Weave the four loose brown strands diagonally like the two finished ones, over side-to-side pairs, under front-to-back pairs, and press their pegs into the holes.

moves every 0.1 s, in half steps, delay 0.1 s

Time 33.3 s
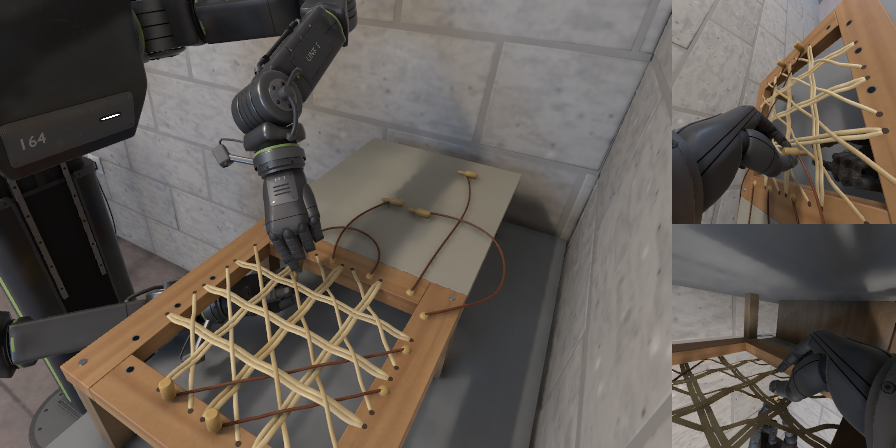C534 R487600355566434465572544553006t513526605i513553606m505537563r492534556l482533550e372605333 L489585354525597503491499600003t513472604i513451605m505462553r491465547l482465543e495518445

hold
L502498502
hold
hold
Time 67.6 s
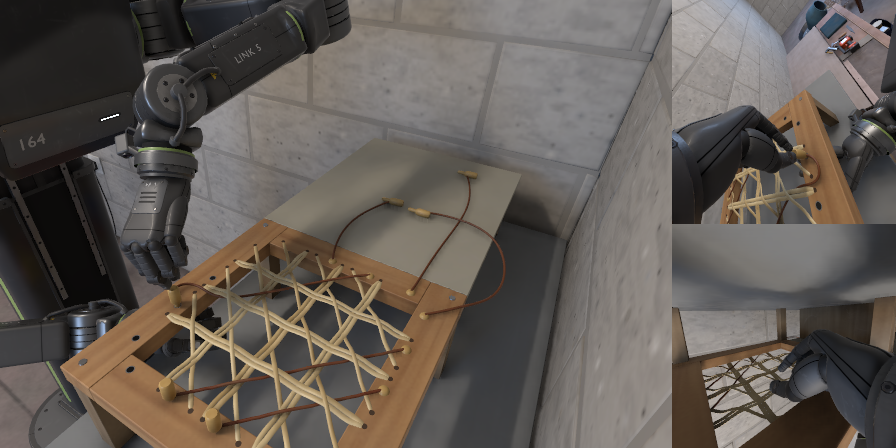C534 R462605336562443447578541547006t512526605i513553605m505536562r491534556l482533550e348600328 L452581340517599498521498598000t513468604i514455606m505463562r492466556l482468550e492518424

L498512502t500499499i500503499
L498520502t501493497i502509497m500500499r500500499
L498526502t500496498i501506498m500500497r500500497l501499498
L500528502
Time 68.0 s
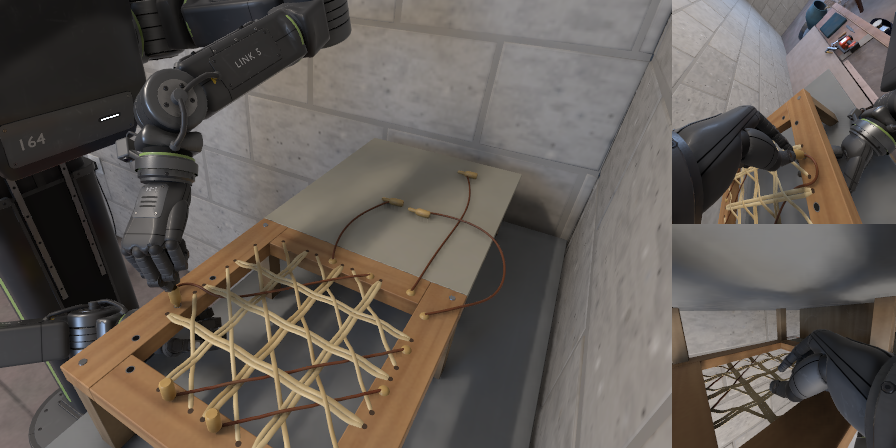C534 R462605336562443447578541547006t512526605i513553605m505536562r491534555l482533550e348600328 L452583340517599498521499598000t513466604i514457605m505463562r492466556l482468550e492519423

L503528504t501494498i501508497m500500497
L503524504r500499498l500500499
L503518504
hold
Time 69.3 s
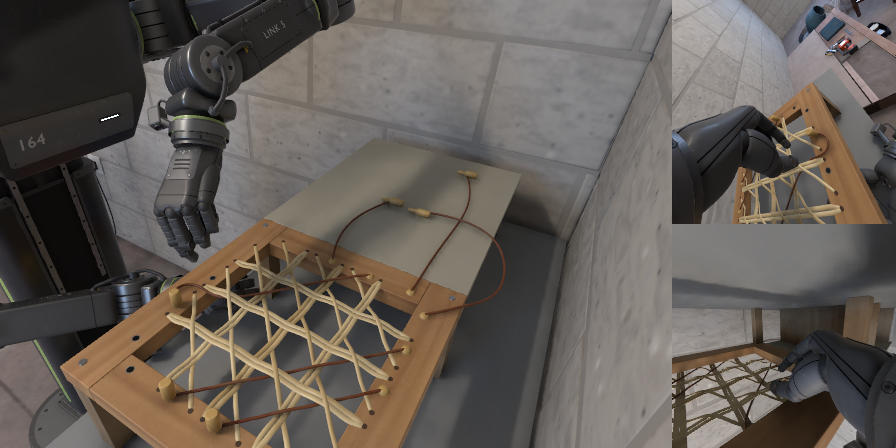C534 R472605358565441452576542550006t512526605i513553605m505536562r491534556l482533550e357606340 L462575349516599497524499597007t513475605i513447606m505463562r492465554l482467548e493514435

R515490540 L612498589501508504500r500501501l500500501
R506492519499498496500 L610500588501508504500t500501500l500500501e493518617
L610500588502508502500
L609498586502508502500
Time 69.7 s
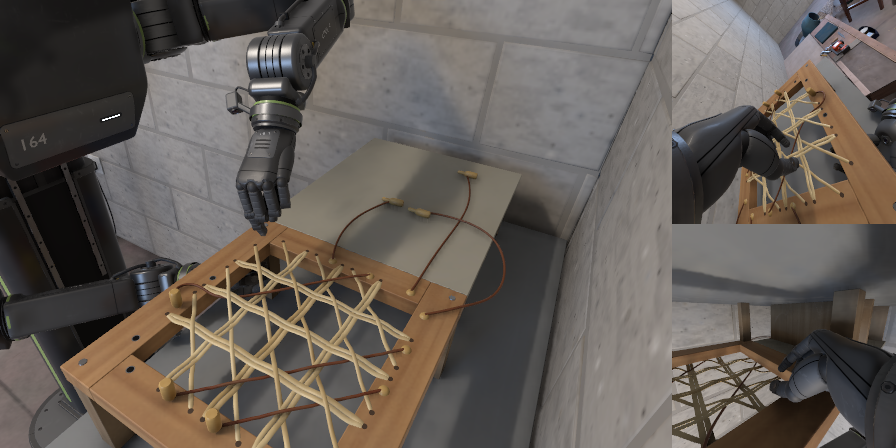C534 R475603365564438453576540551006t512526605i513553605m505536562r491534556l482533550e362607344 L481575363513599496528500596009t513476604i513446606m505463562r492466555l482467549e494516456

L612500587502508502500
L612500587500508502500
L612500587500508502500
L610500588500508502500e486522543
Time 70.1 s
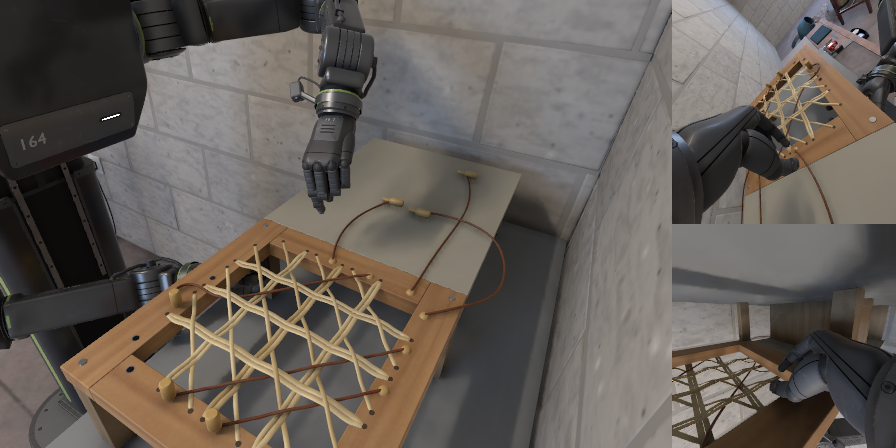C534 R475603365564438454576540551006t512526605i513553605m505536562r491534556l482533550e362607344 L500575377512599496532500595009t513476604i513446606m505463562r492466555l482467550e491521471

L610498588502508502500
L609500586502508502500
L600510579502508502500
L588522571502508502500
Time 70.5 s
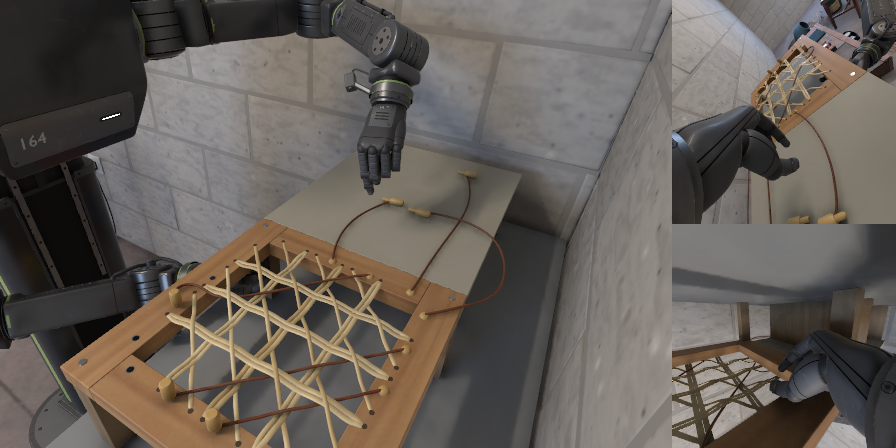C534 R475603365564438454576540551006t512526605i513553605m505536562r491534556l482533550e362607344 L518575392510599496536500593009t513476604i513446606m505463562r492466555l482467550e489525478

L574538560
L560546548502504500500
L538538532
L519522515
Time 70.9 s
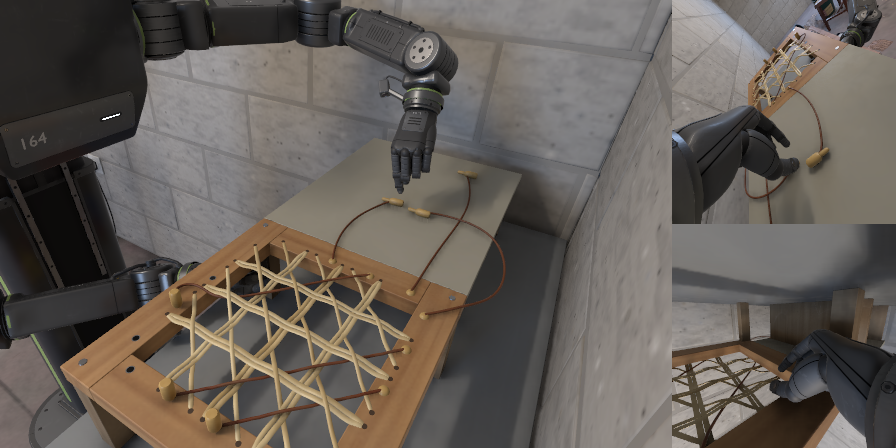C534 R475603365564439453576540551006t512526605i513553605m505536562r491534556l482533550e362607344 L530581402508600496539501592009t513476604i513446606m505463562r492466555l482467550e489529478

hold
hold
hold
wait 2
R498500498
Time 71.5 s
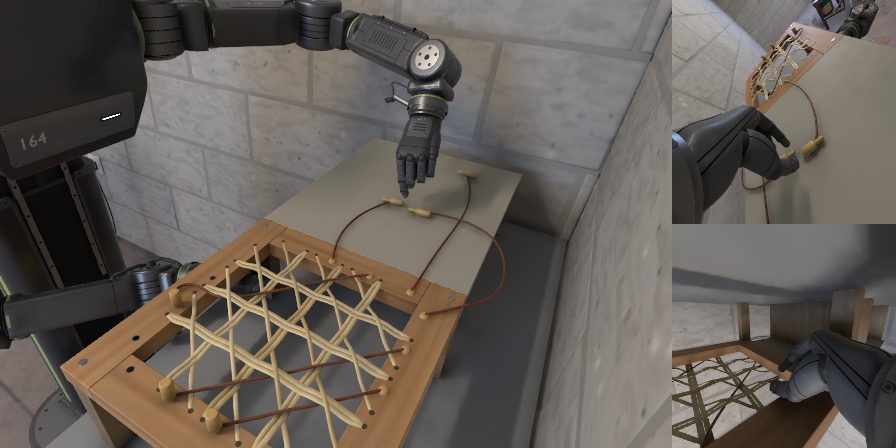C534 R475603365564438453576540551006t512526605i513553605m505536562r491534556l482533550e362607344 L532583403509600496540500592009t513476604i513446606m505463562r492466555l482467550e489531477

L495496497
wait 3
R498498498
hold
L496500501500502500500
L485510505e498500509
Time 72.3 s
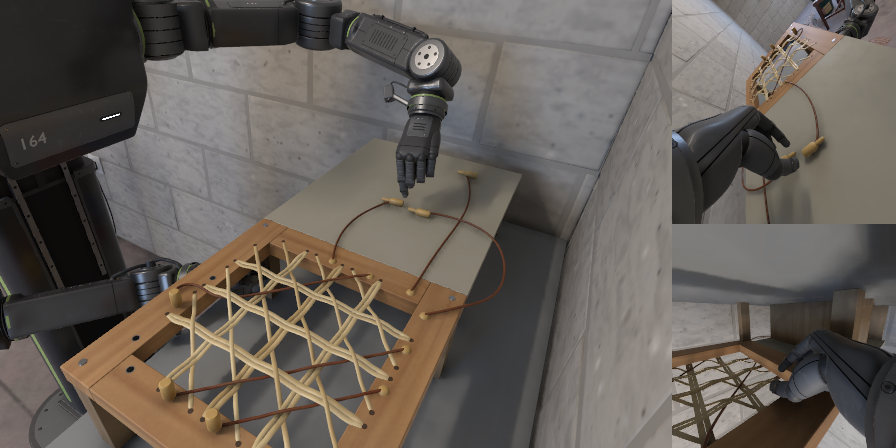C534 R475603365564438453576540551006t512526605i513553605m505536562r491534556l482533550e362607344 L532583402509600496540500592009t513476604i513446606m505463562r492466555l482467550e489530477

Re499502506 L475522509498504500500e493502516
L475532509
L485534505
L492526501
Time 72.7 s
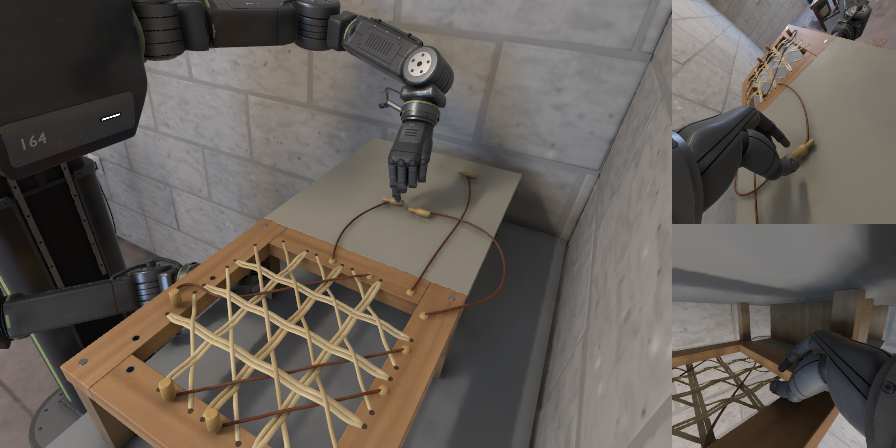C534 R475603365564438453576540551006t512526605i513553605m505536562r491534556l482533550e362607344 L529586404509600496541501591009t513476604i513446606m505463562r492466555l482467550e489531479

L498518500
L498510500
hold
hold
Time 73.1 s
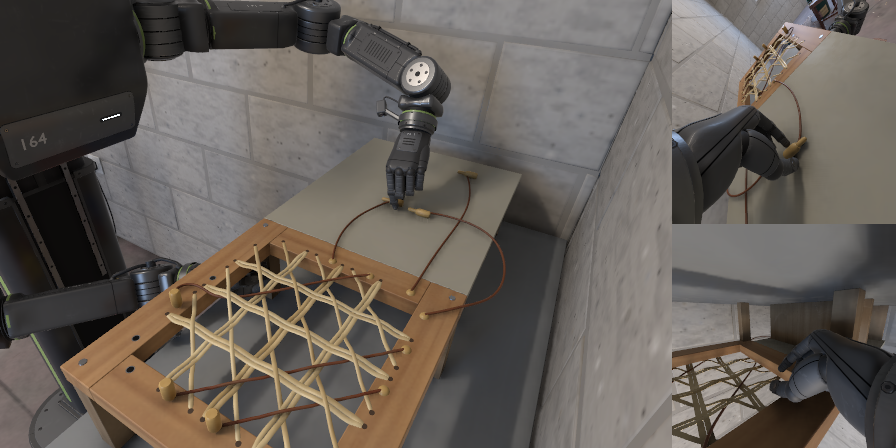C534 R475603365564438453576540551006t512526605i513553605m505536562r491534556l482533550e362607344 L529590404508600495541501591009t513476604i513446606m505463562r492466555l482467550e489532479

Lt500498500i500504499
Lt500496500i500507499
L498498498t500496500i500506500
Lt500496500i501504500
Lt500498499i500501499
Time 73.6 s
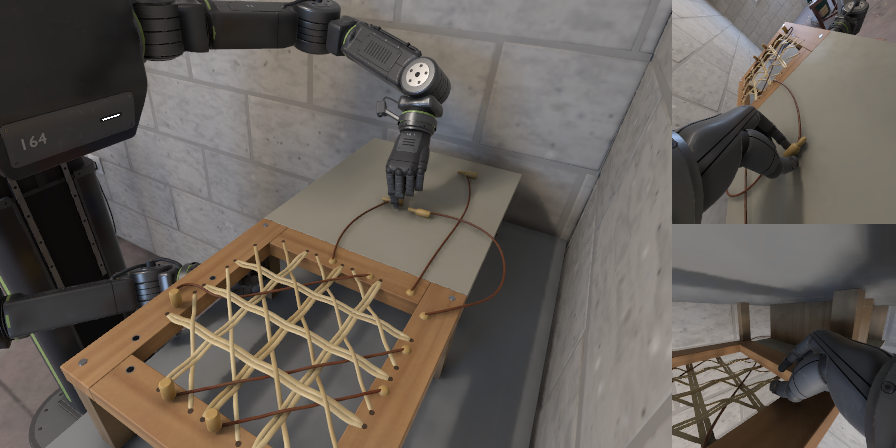C534 R475603365564438453576540551006t512526605i513553605m505536562r491534556l482533550e362607344 L529590404508600495541501591005t513474604i513450605m505463562r492466555l482467550e488532479

Lt500494498i501506497m500500499r500500499l501500499
Lt500492497i501508497m500500497r500500497l501500498
Lt501492498
Lm500500497l500500498
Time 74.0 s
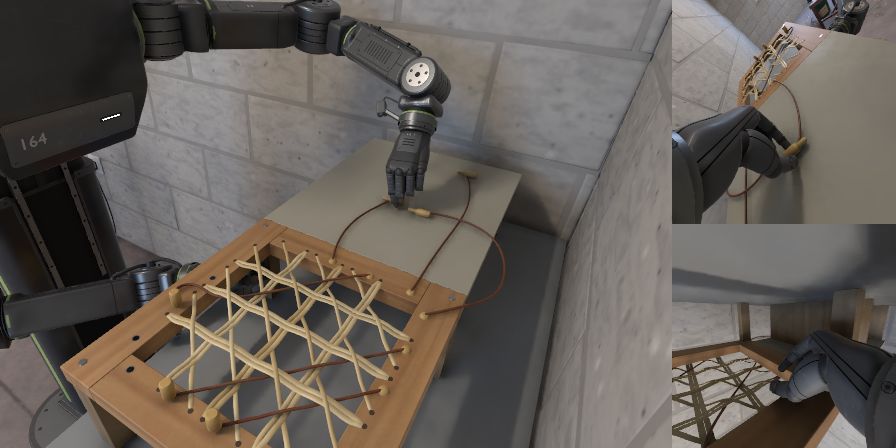C534 R475603365564438453576540551006t512526605i513553605m505536562r491534556l482533550e362607344 L529590404508600495541501591003t513473604i513451605m505463561r492466554l482467549e489532479

Lm500500497r500500498l500500498
Lr500500498
Lm500500497r500500498l500500498
hold
L498492500m500500498r500500498l500499498
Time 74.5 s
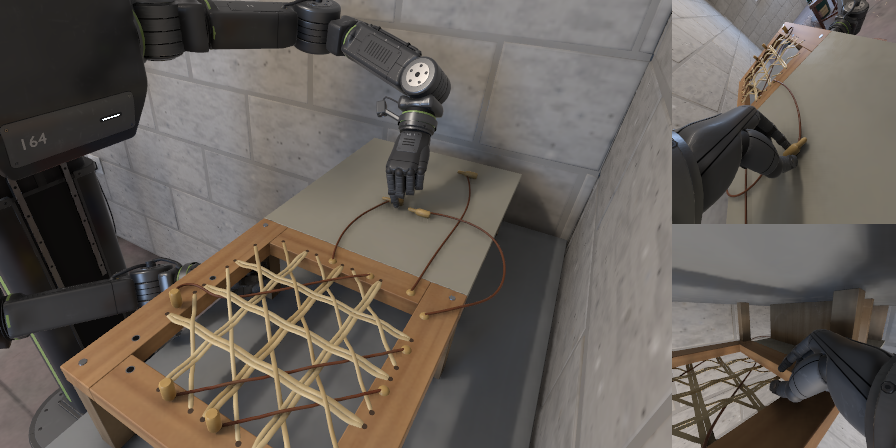C534 R475603365564438453576540551006t512526605i513553605m505536562r491534556l482533550e362607344 L529590404508600495541501591003t513473604i513451605m506463557r492467551l482467546e489532479

L496484501m500500498r500500498
L491464496502498498500
L484440489501496494500
L474422478499494492500m500499498r499499499l500499499
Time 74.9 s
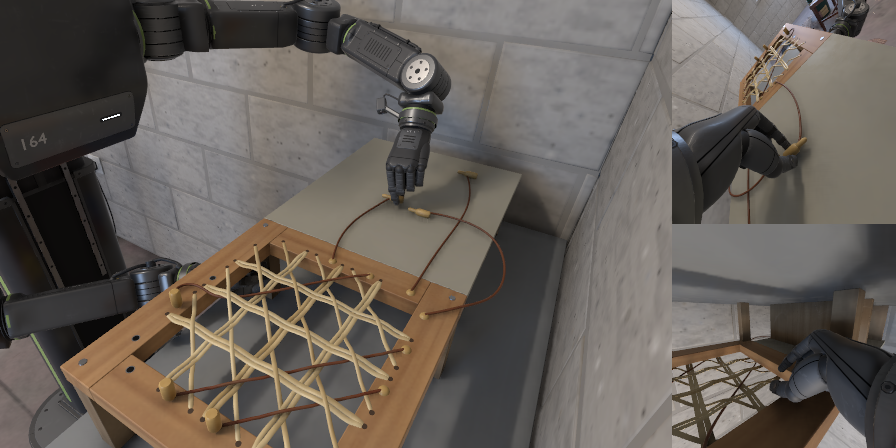C534 R475603365564438453576540551006t512526605i513553605m505536562r491534556l482533550e362607344 L529588404508600496541501591003t513473604i513451605m506463554r492467549l482466544e488532480

L466418470498490488500
L451434456497486484500e490464514
L430460440498480476500e490468514
L413482424495474472500r500499499e495472505
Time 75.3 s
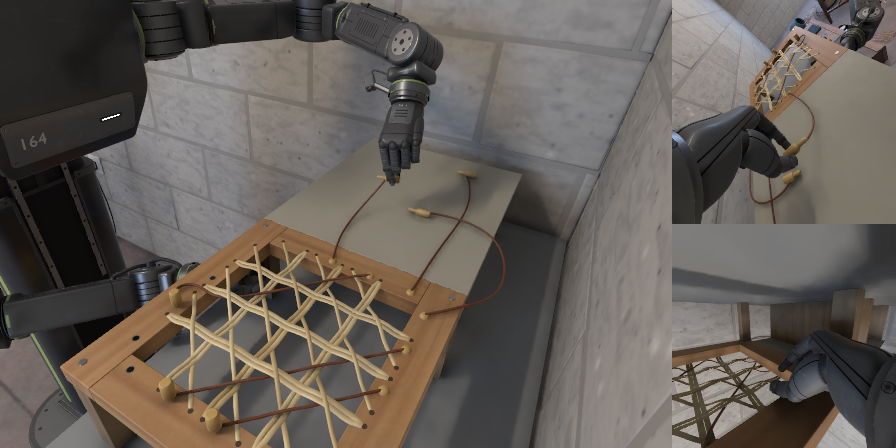C534 R475603365564438454576540551006t512526605i513553605m505536562r491534556l482533550e362607344 L524576399515599496536499593003t513473604i513451605m506462553r491466548l482465543e487527482

L401494414494472469500
L398498411492472469500
L396498411492472467500
L398498411492472467500
